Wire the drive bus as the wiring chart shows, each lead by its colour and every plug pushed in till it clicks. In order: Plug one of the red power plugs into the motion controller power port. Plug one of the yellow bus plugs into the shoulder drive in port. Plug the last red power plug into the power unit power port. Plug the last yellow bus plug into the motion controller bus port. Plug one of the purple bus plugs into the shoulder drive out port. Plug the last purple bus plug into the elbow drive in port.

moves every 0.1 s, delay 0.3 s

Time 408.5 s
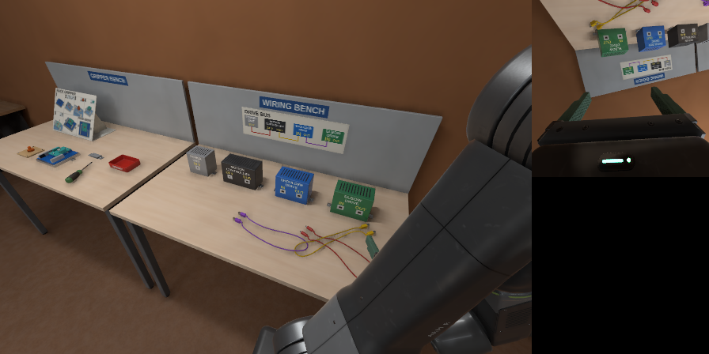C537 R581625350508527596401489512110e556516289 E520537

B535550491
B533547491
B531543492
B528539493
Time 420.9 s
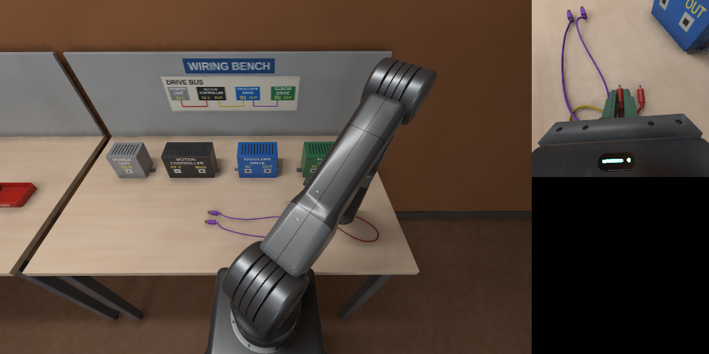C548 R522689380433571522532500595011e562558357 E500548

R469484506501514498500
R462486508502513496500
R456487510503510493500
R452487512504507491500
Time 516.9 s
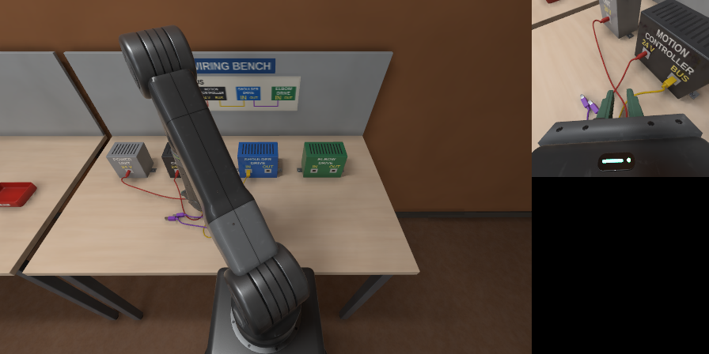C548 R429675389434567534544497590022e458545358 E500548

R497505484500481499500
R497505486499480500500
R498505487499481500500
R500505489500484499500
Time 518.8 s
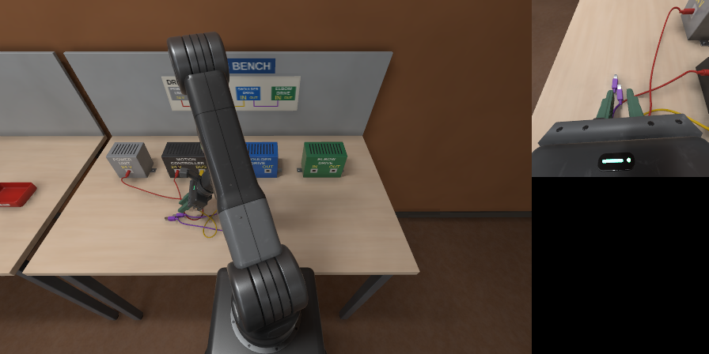C548 R425682376429569490486499599022e469552370 E500548

R496513498
R497510498
R498506499
R499503499
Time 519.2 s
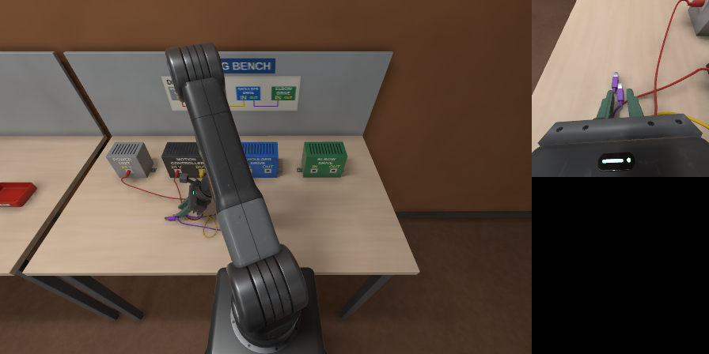C548 R423688375428569489485499599022e465558372 E500548

R500501499
hold
hold
R501499499500500500478
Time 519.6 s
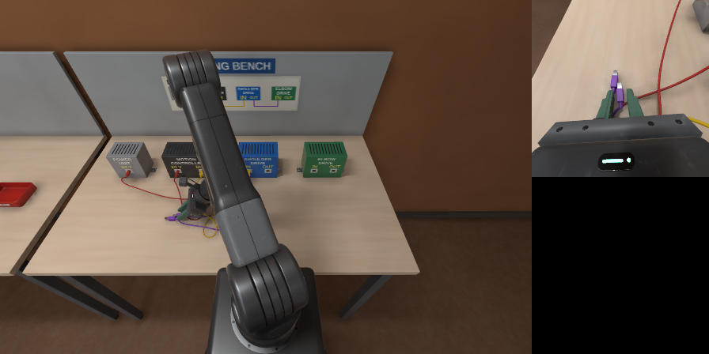C548 R422691375428569490485499599022e463560373 E500548

hold
hold
hold
hold
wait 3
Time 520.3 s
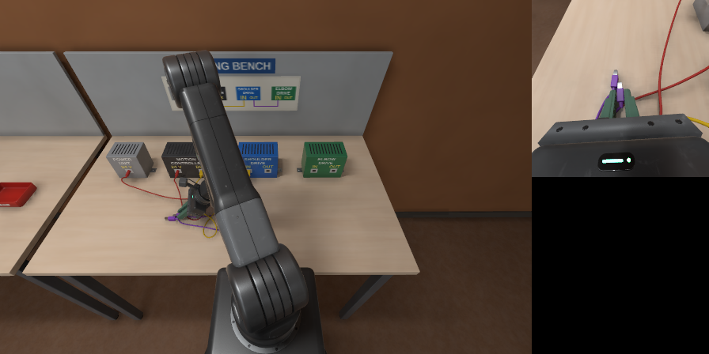C548 R422691375428569489485499599012e464560373 E500548

R501495500
R501491500
R503486499499501501500
R506481499496503502500
R510477500494506504500
R513475500492509506500
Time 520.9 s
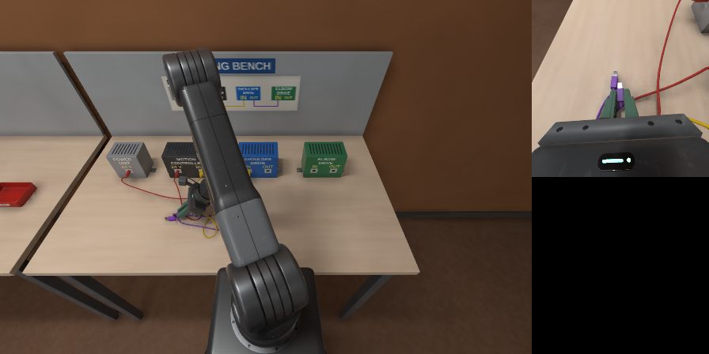C548 R422688375428569490485500599012e465557372 E500548

R516475500490511508500
R518477501488511509500
R520479502488511509500
R522482503488512509500
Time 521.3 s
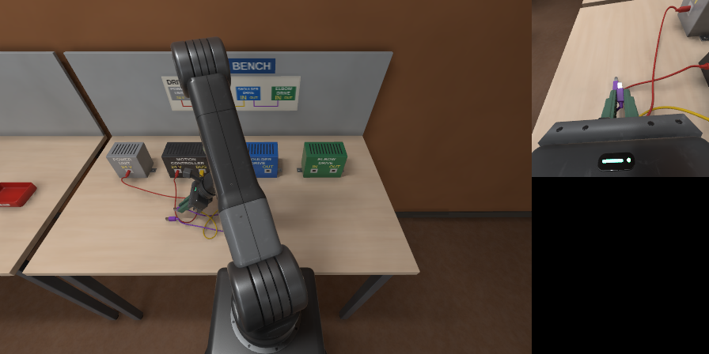C548 R427679376423563491496509600012e474552371 E500548

R524486503488512509500
R525489504488512508500
R526490505488512508500
R527491505488512509500
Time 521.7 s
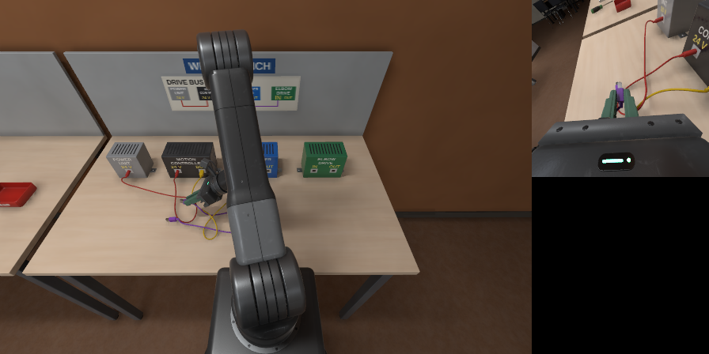C548 R434671377415552495509525596012e484550373 E500548

R528492505488512509500
R527492506488512508500
R526492506488512508500
R526493506488512509500
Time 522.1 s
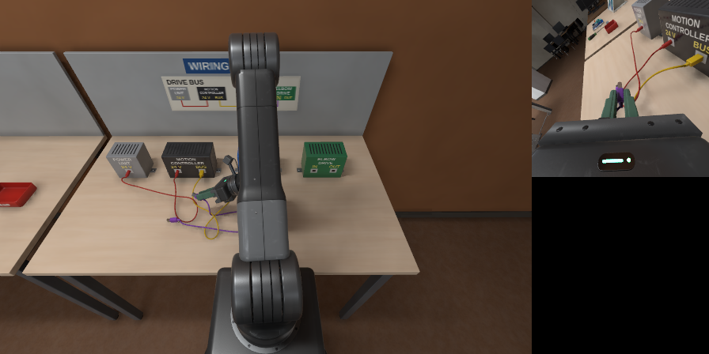C548 R447666379408539504523547585012e502554377 E500548

R526496507488512509500
R526499508488511508500
R526501509488511508500
R526501509489512508500
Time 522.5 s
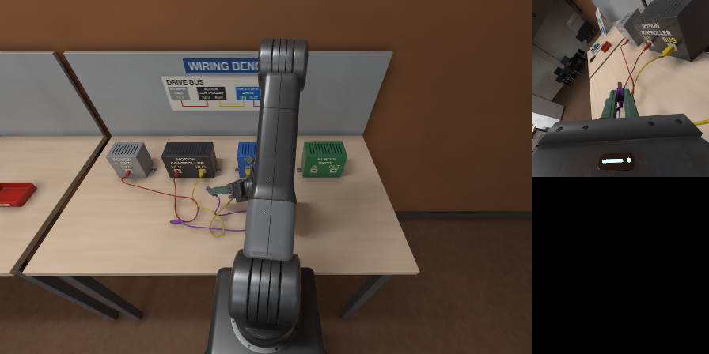C548 R458663383405529515531565570012e515557378 E500548

R525502510489513508500
R525502510488512508500
R525502510488512509500
R525502511488512509500
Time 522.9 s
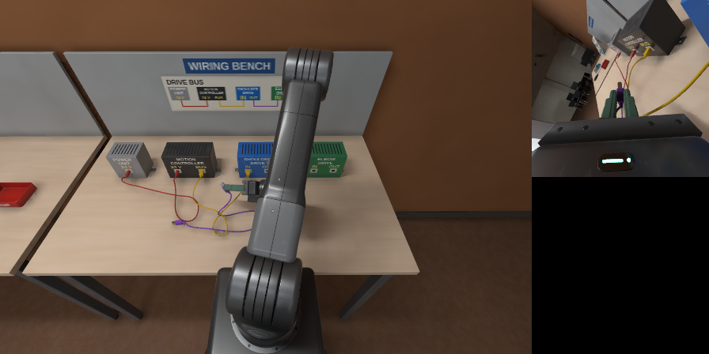C548 R470664387406521527533579552012e528562379 E500548

R525502511488512508500
R524502511488512508500
R523504512489512508500
R521506514489512508500
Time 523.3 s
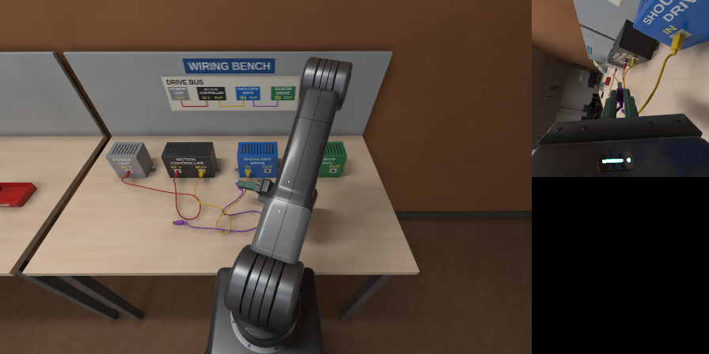C548 R481665392410515541529591530012e537567378 E500548

R520508515488513508500
R519509515488513508500
R518510516488512508500
R517511517489512508500
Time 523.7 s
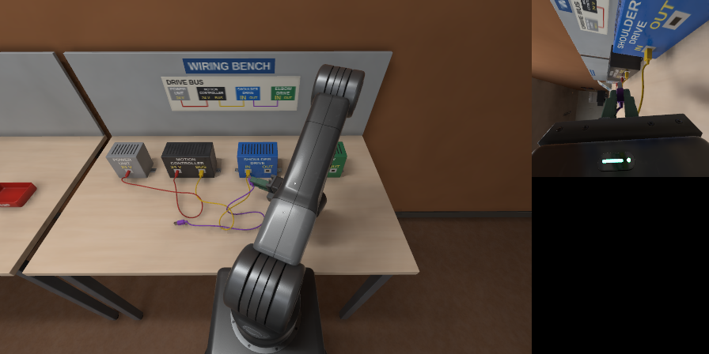C548 R491667398417513554520598508012e542571378 E500548

R515512516490510507500
R512513513492508506500
R508513511494506504500
R504513508497504502500
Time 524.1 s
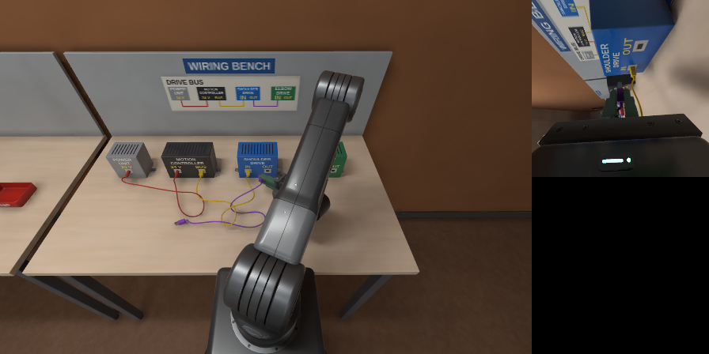C548 R499672405426514566508599488012e542575380 E500548

R502510505
R500506502
R500503500499500500500
hold
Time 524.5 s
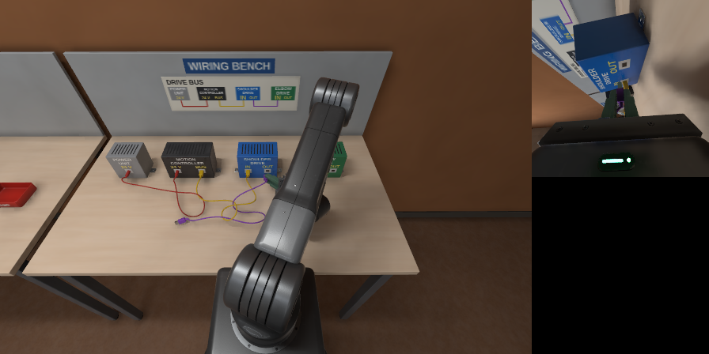C548 R502677410430515570502598481012e542579382 E500548

hold
R499499499
hold
hold
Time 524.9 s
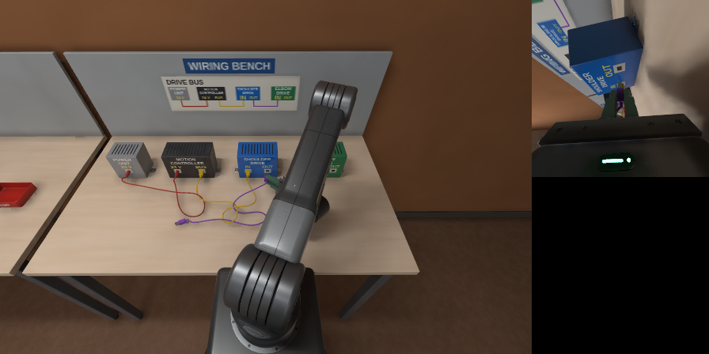C548 R502679410430515570501598480012e542581382 E500548

hold
hold
hold
R499499499
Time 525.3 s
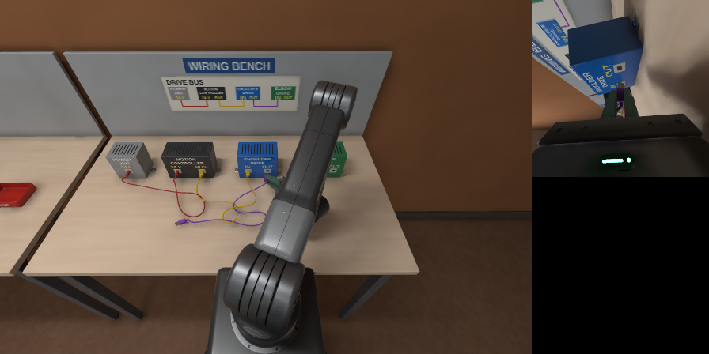C548 R502679410430515570501598480012e542581382 E500548

hold
hold
hold
hold
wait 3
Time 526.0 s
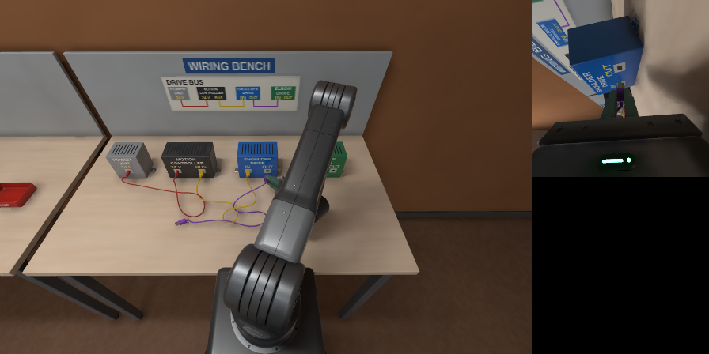C548 R502679410430515570501598480012e541581382 E500548

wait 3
R499500500
hold
R500500501
R502500503
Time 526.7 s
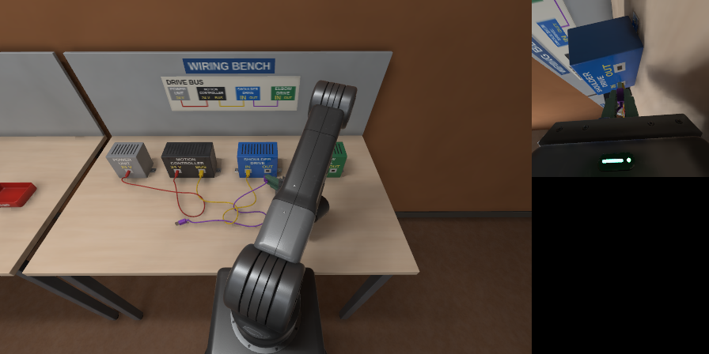C548 R502679410430515570501598480012e541581383 E500548

R502500504500499499500
R502501504
R502501504
R502501504500499500500
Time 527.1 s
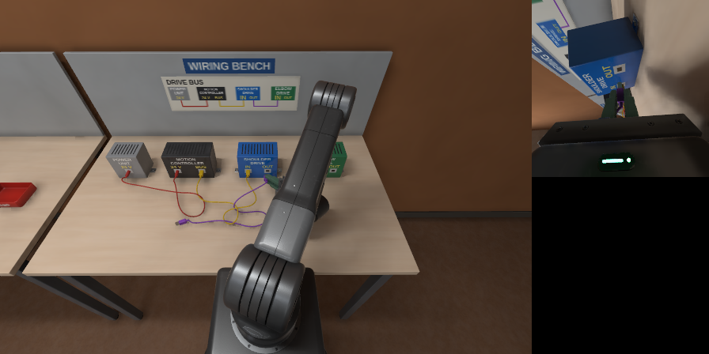C548 R502680412430516570502598480012e542581382 E500548

R501500503
R501500503
R501501504
R500501505
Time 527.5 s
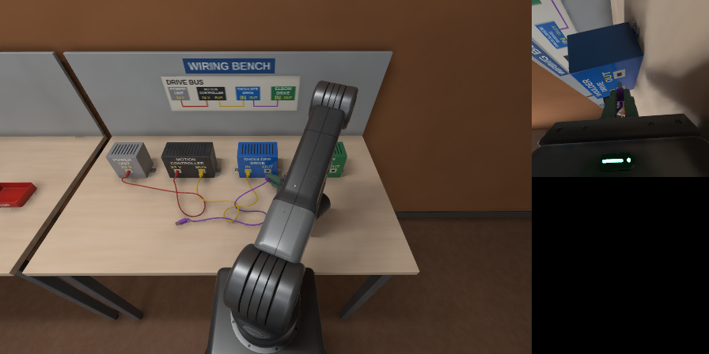C548 R503680414429516569503598480012e542581382 E500548

R499500505
R499500504
R500500504
R500500504
